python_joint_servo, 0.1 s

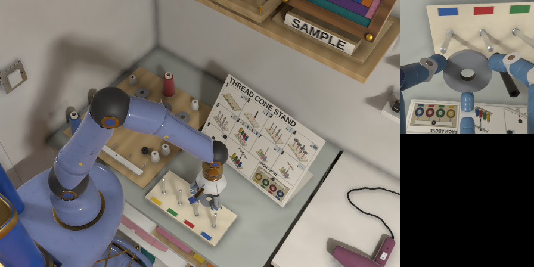R joints 46 21 -4 114 3 45 -110, 326 -310 171, 1 1 -100, 53 85 1, 53, tips 0 -35 146, 30 18 146, -29 17 146. Torso joints 581. Base. Camera -275 -647 1439, 50 32 -80, 59 -81 4
arm.servo_j([0.801, 0.363, -0.077, 1.989, 0.052, 0.793, -1.925])
arm.gripper.move(0.053)
arm.move_thumb(0.000, -0.035, 0.146)
arm.move_index(0.030, 0.018, 0.146)
arm.move_middle(-0.029, 0.017, 0.146)
torso.move(0.581)
base.move(0.000, 0.000, 0.000)

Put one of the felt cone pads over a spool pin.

arm.servo_j([0.849, 0.424, -0.098, 1.946, 0.061, 0.773, -2.018])
arm.gripper.move(0.039)
arm.move_thumb(0.000, -0.030, 0.145)
arm.move_index(0.025, 0.014, 0.144)
arm.move_middle(-0.023, 0.014, 0.145)
